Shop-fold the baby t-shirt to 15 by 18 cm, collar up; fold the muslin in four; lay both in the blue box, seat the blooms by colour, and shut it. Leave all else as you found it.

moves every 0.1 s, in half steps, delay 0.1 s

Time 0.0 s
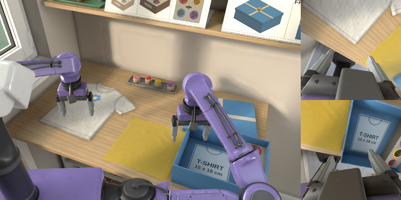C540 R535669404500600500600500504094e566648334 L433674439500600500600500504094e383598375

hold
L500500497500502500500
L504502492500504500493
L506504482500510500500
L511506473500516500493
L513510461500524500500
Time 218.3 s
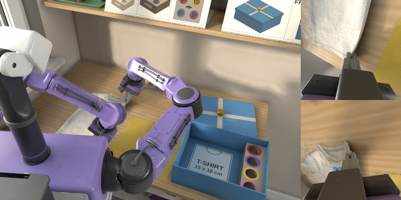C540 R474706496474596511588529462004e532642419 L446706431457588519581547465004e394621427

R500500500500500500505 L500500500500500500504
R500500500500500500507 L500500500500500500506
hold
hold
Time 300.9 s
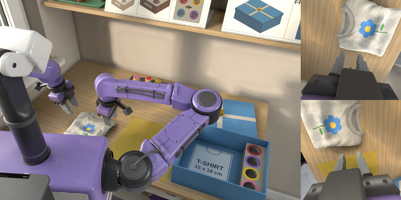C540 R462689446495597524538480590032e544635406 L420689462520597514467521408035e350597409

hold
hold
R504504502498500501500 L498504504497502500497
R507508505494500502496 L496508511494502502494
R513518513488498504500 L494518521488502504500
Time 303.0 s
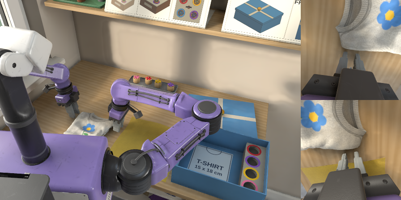C540 R468708452487599505536500593020e546647407 L417708473513599495464500407021e357612425

R490502503 L509502495
R488502504 L512502496
R488502504 L512500496
R487500506 L512500496
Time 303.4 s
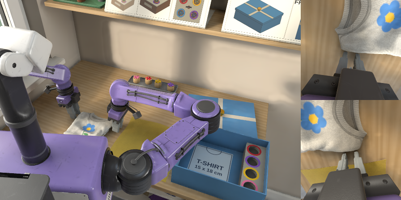C540 R466708453487599505536500593020e545647408 L418708472513599495464500407021e358612425

R485500504 L512500496
R485500504 L513500494
R485500504 L515500493
R484500505 L516500495500500500497
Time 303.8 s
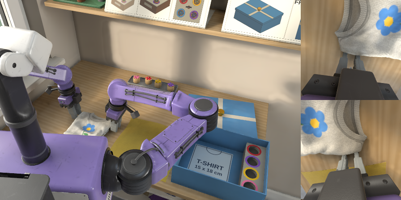C540 R464708454487599505536500593020e544646410 L420708471513599495464500407021e359612425

R485500507 L516500495500500500496
R484500505 L515500496500500500509
R484500505 L513500494
R485500504 L512500496
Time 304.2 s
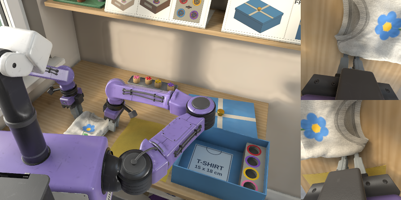C540 R462708454487599505536500593020e542646412 L423708470513599495464500407020e361611426

R488500504 L511500494
R491500505 L509500495
R493500503
hold
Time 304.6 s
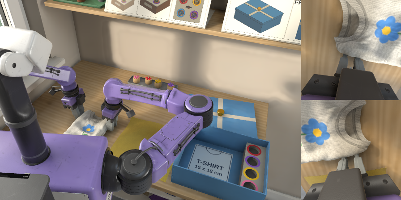C540 R460708455487599505536500593020e540646413 L424708470513599495464500407020e362611426

hold
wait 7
R502498499 L498500501
R504498499 L494498502
R509498495 L490498503
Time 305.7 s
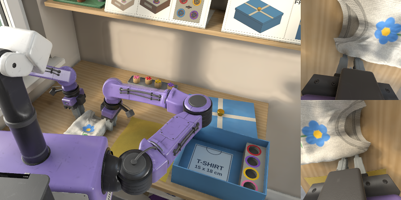C540 R460708455487599505536500593020e540645413 L424708470513599495464500407020e362611426

R513498494 L485496504
R517496492e516508487 L482496507
R519494492 L481494508
R522492492 L482494507
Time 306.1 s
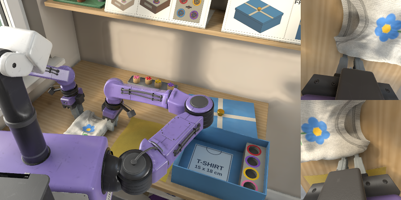C540 R461708455487599505536500593020e542646412 L423708470513599495464500407020e360611425

R524490491 L484490505
R525478490 L487480506
R531466488 L487470506
R536452487 L488460504
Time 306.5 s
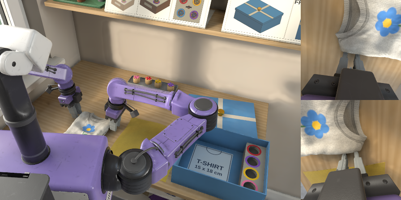C540 R465706453487599505536500593020e545645408 L420706471513599495464500407020e358610425

R540444486 L488452504
R537440485 L490448503
R534440485 L490450503
R528450487 L493458501
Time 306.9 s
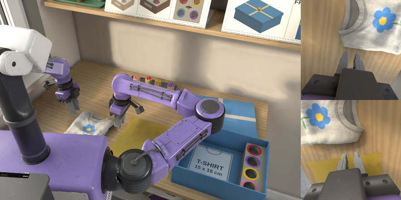C540 R471698451487599505536500593020e549642403 L418699472513599495464501407020e356607422

R521462491 L494468502
R513476494e507500489
L498490501
hold
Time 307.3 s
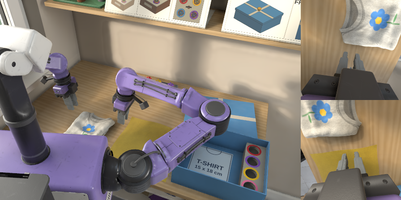C540 R474692450487599505536500593020e551641400 L417695472513599495463500407020e355606421

hold
hold
hold
R497506503 L500506500
R493516503 L500514500
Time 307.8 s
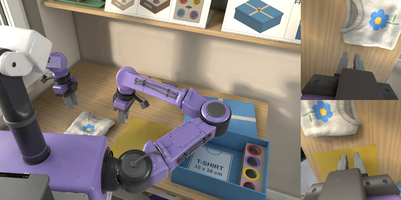C540 R474692450487599505536500593020e551641400 L417694472513599495464500407020e355606421

R487530506 L500526500
R482542507 L502536499
R478554510 L503544500
R475558510 L504548499
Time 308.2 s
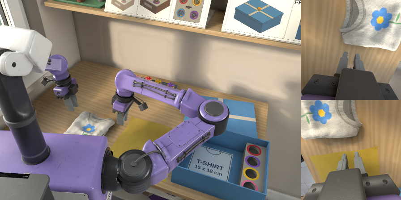C540 R472697451487599505536500593020e549643402 L417699472513599495464500407020e356608422

R473558511 L504548499
R473552511 L504544499
R476542509 L504534499
R478528508 L504524499
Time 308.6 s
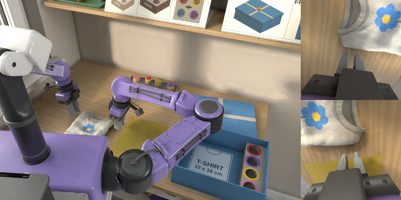C540 R468705452487599505536500593020e547644405 L418705472513599495463500407020e357610424

R482516507 L506514498
R484510505e492512512 L509510495
R487506506e489506512 L511506494
R488504504e492506509 L513504494
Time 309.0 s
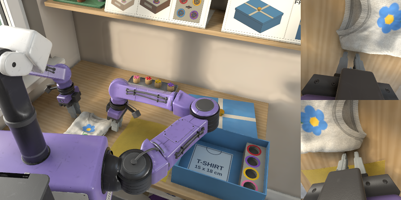C540 R466708453487599505536500593020e545646408 L419707472513599495464500407020e358611425

R488502504e492504509 L513502494
R487500503 L513502494
R485500504 L513502494
R485502504 L513502494
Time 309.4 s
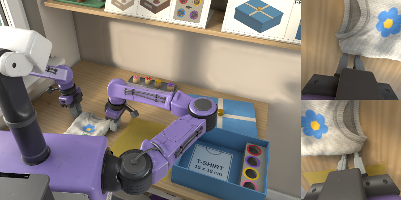C540 R464708454487599505536500593020e543646410 L421708471513599495464500407020e360611425

R484502505 L513500494
R484502505 L513500494
R483502504 L515500493
R484502505 L514500491
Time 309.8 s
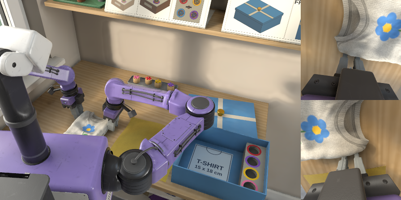C540 R461708455487599505536500593020e542646412 L423708470513599495464500407020e361611425

R484500505 L512500493
R485500504 L512500493
R487500503 L511500494
R488500502 L509502495
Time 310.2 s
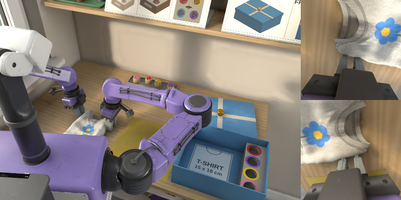C540 R459708455487599505536500593020e540646413 L425708469513599495464500407020e362611425

R491500502 L507502497
hold
hold
R498500501
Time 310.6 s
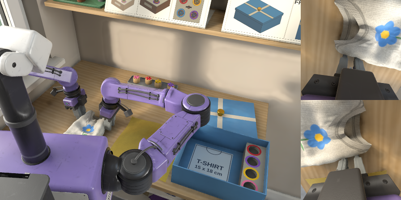C540 R458708456487599505536500593020e539646414 L426708469513599495464500407020e363611425

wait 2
R573490472e557504443 L433490526e448506496
R638474448e603506386 L377476548
R670432434e619498352 L376442547
R650396437 L422412527
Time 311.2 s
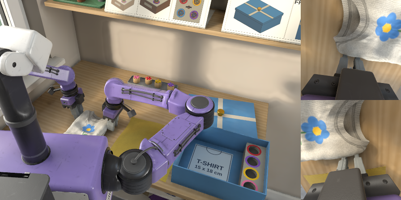C540 R468707452487599505536500593020e550646403 L417707473513599495464500407020e354611424

R601402457 L469420507
L493444501
R524470488
hold
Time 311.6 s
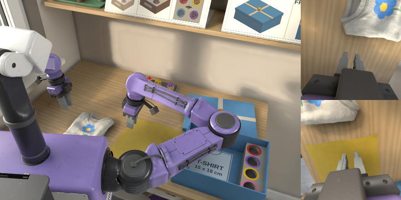C540 R484694446487599506536499593020e557644390 L410696475513599496464501407020e351608421

R502496499
hold
hold
hold
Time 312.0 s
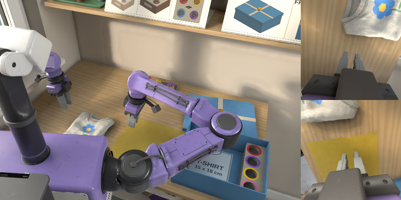C540 R484693445487599505536500593020e557644390 L410695475513599495464500407020e351608421

B500500496
B500500483
B500500464
R503500497 L504500499 B500500446
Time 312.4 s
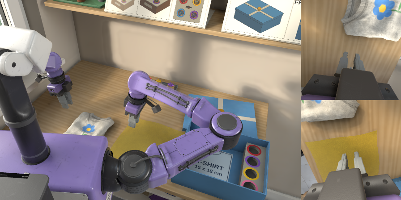C540 R486693445487599505538500593020e557644388 L411696475513599495462500407020e352608422

L507500499 B500500435
R503500497 B500500430
B500500432
B500500440
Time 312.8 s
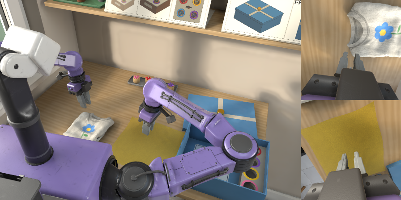C540 R504693432488599508555500584020e564644360 L437696476512599493445500416020e370608436

B500500453
B500500471
R498500501 L496500501
R497500503
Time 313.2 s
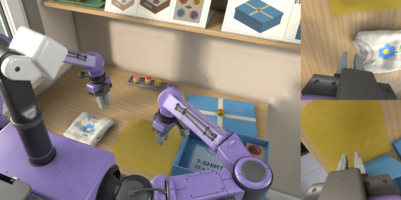C540 R514693422489599509564500577020e564644347 L453696474511599491436500423020e379608442

hold
hold
hold
R501500502500502500500 L502498496500498500500
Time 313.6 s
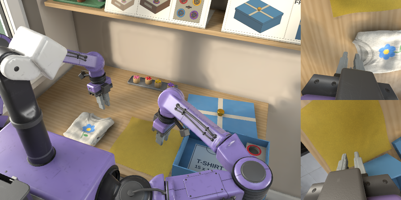C540 R513693423489599509564500577020e564644347 L452696474511599491436500423020e378608441

R499500506500504500500 L504498492500494500500
R500498510499510498500 L507496484501488502500
R499498514499514498503 L512494477501480502503
R501498520499518498500 L516490466501474502500
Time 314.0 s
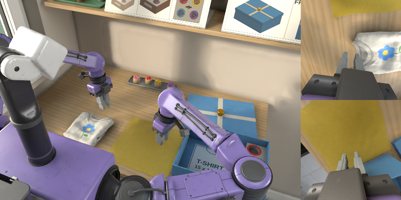C540 R513693424490599509566500575022e564643349 L452695473511599492439500421021e379606440

R500498523499524498500 L520488461501468502500
R500496528499528498500 L523486453500462503500
R500496531497532497503 L527486447501458504504
R501496536497534497500 L530486442501452504500
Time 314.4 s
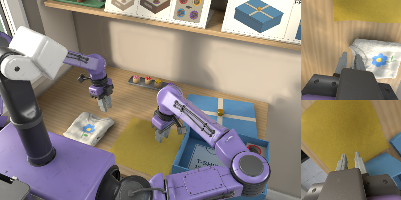C540 R513693427492599509574500567027e563642352 L455694467511599494452500412027e383601435

R502496537497536497500 L532484438501450504500
R500496538497538497500 L532486435501448504500
R500496538496538498504 L533486432500446503503
R499496537496538498500e486486537 L533488432500446503500
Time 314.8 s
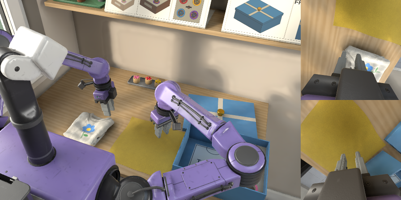C540 R513692433495600508585500552031e561639358 L460691458509600498476500403030e389595427

R499496537497538500500e485490538 L533488432500446503500
R499498537499536498500 L532490435501448504500
R499500534499534498500 L532492438501452504503
R500500531499532498500 L531496439500454503500
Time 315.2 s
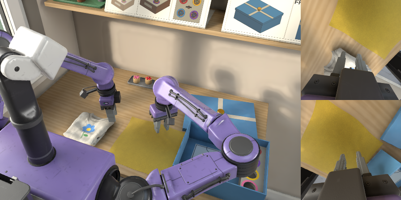C540 R513692438497600507594500535030e559637364 L465690448508600501504500400033e396591417

R498500530497532500503 L530500442498456501500
R497502528497532500500 L532504441497456503500
R497502528497532500503 L533506439497454503500e537498463
R498506530497532500500 L536508437497452503500e536502471
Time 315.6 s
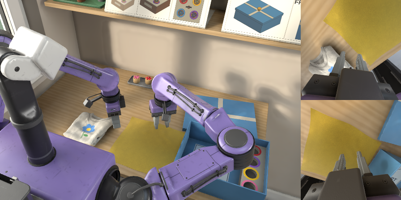C540 R513692443498600506598500519035e557635368 L470690439506600502527500404033e402589410

R498508530497534500500 L538510436497450503503e531504478
R498510530497534500500 L538512433497450503500e533506481
R497512528496534501500 L538516433497448503503e536508481
R497512528496534501500 L540518432497448503500e537510483
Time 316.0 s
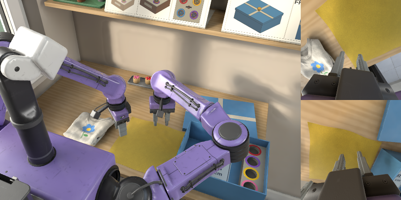C540 R513693447500600505600500501035e554633372 L475691430504600502550500414037e407590406

R497512528497532500503 L537518434497450503500e534514488
R498510523497524500500 L529514450498464501500e517516517
L517508471498478501500e498518551
Le482524579
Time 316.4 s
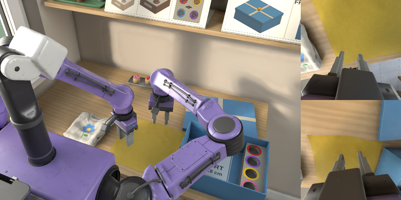C540 R512695451500600503599500486038e552633376 L480694421502600502569500428037e411592407

Le474530595
Le471538601
R500502503500504500500 L507502492500494500500e483538581
R499506508500512500500 L515508477500482500500e505532545
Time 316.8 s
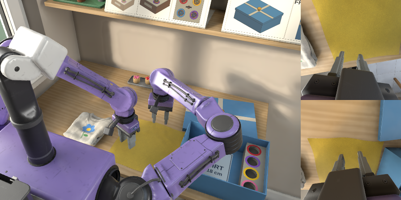C540 R512695451500600502599500484038e552633376 L481694420502600501571500430037e407597421

R498512517497522500500 L524516460500468500500e526522510
R498516520497526500500 L531520449498462501500
R497514518497524500500 L529520450498464501500e540512483
R497510513 L521514465498476501500e525518505
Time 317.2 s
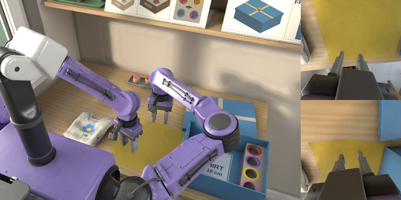C540 R512696453500600501597500476038e550633378 L484695415501600501579500439037e410600422

R498506507 Le508530535
Le496540555
R498504504500504500500 L504504492500494500503e497544557
R499508508500510500500 L510510481500486500500e509536534
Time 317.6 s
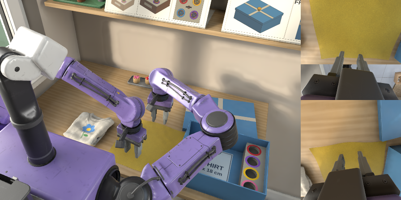C540 R512698455500600501595500470038e549633380 L486697411501600501585500447037e413603424

R499512511500514500500 L517516473498478501500
R499516511498516501500 L519520469498476501500
R499518508498514501503 L517520473498480501500
R501518507 L512520480500486500500
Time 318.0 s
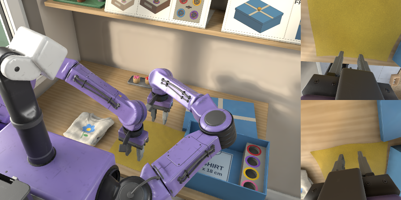C540 R512700456500600500593500464039e548633382 L488699407500600500590500456040e416608427

R499518506500506500500 L507520489500490500500
R500518503e503514503 L503520495
R498518501 L500520497
R500520500 L500520500
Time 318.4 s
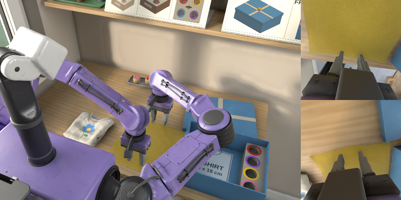C540 R512702457500600500592500460041e548635382 L489702406500600500592500461040e418608426

R500520500 L499520498
R500520500 L500520500
R500518500 L499518498
R500516500 L500516500
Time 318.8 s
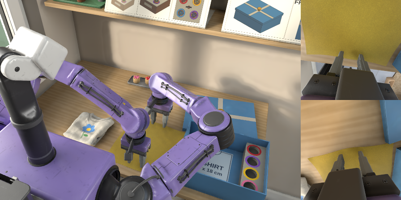C540 R512705457500600500592500460041e548636383 L489705405500600500592500461040e419609426

R499514498 L500514500
R499514498 L500514500
R499512498 L500512500
R500512500 L500512500
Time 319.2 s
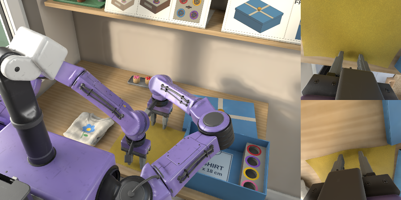C540 R512707457500600500592500460041e548637383 L489707405500600500592500461040e420610426

R500510500 L500510500
R498508501
L500504500
R500504500500500500497
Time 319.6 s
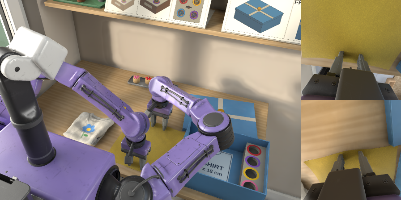C540 R512709457500600500592500460041e548637383 L489709406500600500592500461040e421610426

L500504500
hold
hold
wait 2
R500502500500500500497 L500504500500500500495
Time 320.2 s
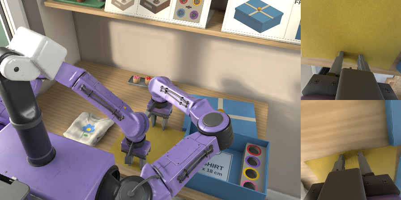C540 R512709457500600500592500461038e548637383 L489709405500600500592500461040e421611426

hold
hold
hold
R500504500498500501495 L500504500500502500495
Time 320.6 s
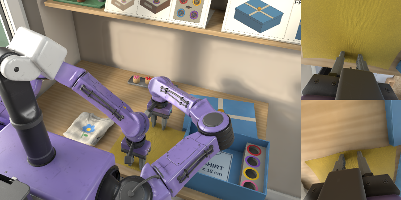C540 R512709457500600501592500461035e548637383 L489709405500600500592500461035e421611426

Le501506507
hold
L500504500500500500500
hold
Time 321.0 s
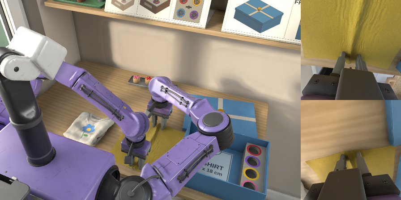C540 R512709457500600500592500461030e548637383 L489709405500600500592500460030e420611427

hold
hold
R500504500500500500496 L500504500500500500496
hold
hold
